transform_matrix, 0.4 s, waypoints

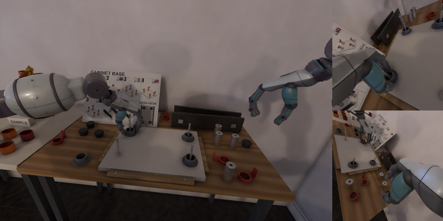R 843 -277 219, 0 0 -100, 53 85 0, 52, tips 21 22 153, 34 94 154, 9 94 154. L 787 257 46, -1 0 -100, -87 50 1, 47, tips 21 -24 153, 33 -92 154, 9 -92 154. Camera 283 -114 436, 85 32 -43, 38 -93 5
right matrix: -0.846 0.533 -0.002 0.843 0.533 0.846 -0.001 -0.277 0.002 -0.002 -1.000 0.219; gripper: 0.052; thumb: 0.021 0.022 0.153; index: 0.034 0.094 0.154; middle: 0.009 0.094 0.154
left matrix: -0.496 -0.868 -0.007 0.787 -0.868 0.496 -0.001 0.257 0.004 0.005 -1.000 0.046; gripper: 0.047; thumb: 0.021 -0.024 0.153; index: 0.033 -0.092 0.154; middle: 0.009 -0.092 0.154

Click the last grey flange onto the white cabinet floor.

right matrix: -0.846 0.533 -0.002 0.843 0.533 0.846 0.000 -0.277 0.002 -0.001 -1.000 0.220; gripper: 0.051
left matrix: -0.519 -0.855 -0.004 0.776 -0.855 0.519 -0.002 0.261 0.004 0.003 -1.000 0.138; gripper: 0.052; thumb: 0.021 -0.022 0.153; index: 0.033 -0.094 0.154; middle: 0.009 -0.095 0.154
